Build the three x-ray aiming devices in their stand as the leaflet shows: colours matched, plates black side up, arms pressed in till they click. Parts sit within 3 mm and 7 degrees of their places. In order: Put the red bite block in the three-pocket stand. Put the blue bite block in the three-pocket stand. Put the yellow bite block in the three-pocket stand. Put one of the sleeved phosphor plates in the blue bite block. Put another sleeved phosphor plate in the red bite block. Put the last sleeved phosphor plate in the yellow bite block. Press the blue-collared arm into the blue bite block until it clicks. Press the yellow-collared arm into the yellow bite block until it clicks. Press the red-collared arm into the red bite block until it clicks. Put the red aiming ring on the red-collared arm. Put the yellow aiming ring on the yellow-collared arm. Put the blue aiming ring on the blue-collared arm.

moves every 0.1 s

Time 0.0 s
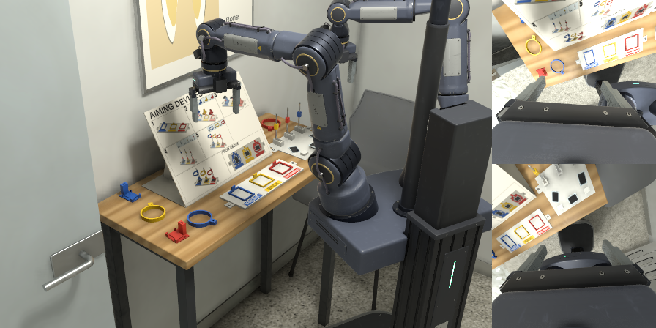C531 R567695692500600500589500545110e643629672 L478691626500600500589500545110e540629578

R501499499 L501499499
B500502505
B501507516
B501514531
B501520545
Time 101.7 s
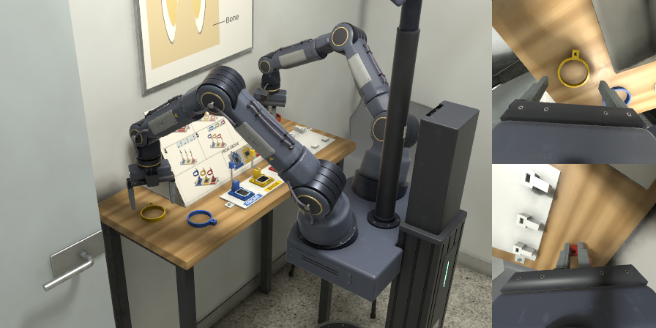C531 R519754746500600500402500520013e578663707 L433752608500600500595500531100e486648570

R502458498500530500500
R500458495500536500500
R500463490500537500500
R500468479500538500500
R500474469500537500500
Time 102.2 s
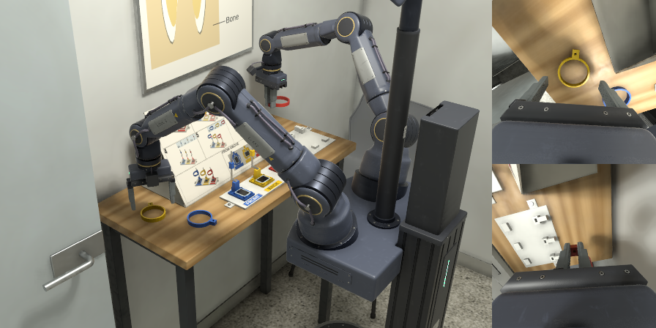C531 R519735741500600500432500573013e580652698 L433752608500600500595500531100e486648570

R499479459500538500500
R499483451499538500500
R499486445499537500500
R499489441500537500500
R499490438500538500500
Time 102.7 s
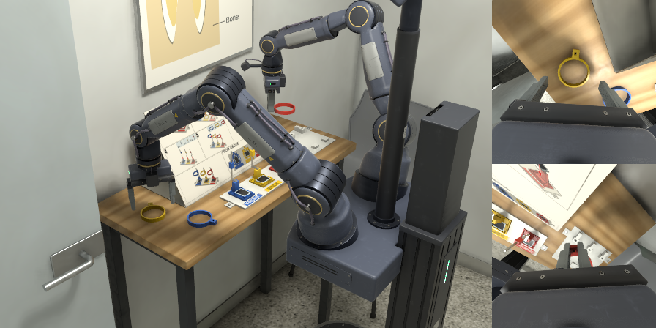C531 R519726711499600501503499600013e585638683 L433752608500600500595500531100e486648570

R499490438499538500500
R499490439499537500500
R499492444499535500500
R499497456499527500500
R500502471499518499500
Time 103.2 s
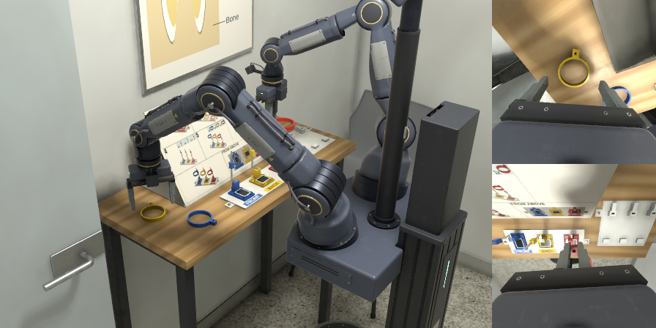C531 R518723683500600500559500581013e588631670 L433752608500600500595500531100e486648571

R501502487500509500500
R501500496500503500500
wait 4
R501500500
hold
hold
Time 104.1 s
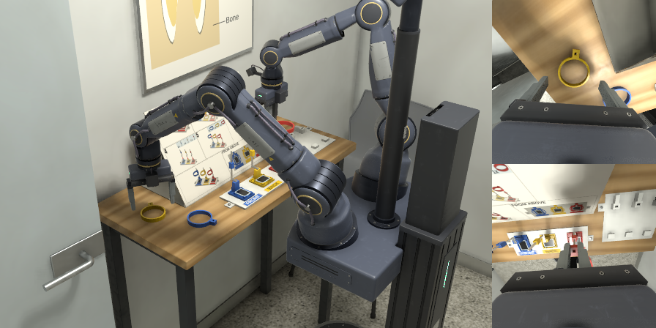C531 R518724681500600500563500578013e588631668 L433752608500600500595500531100e486648571

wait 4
R502500500
R503502500
R503503500
R502504500
R501505499
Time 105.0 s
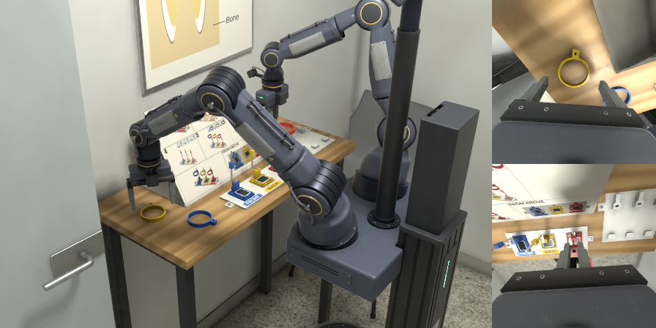C531 R518725681500600500563500578013e588631669 L433752608500600500595500531100e486648571

R501506499
R501504500
hold
hold
R501506500
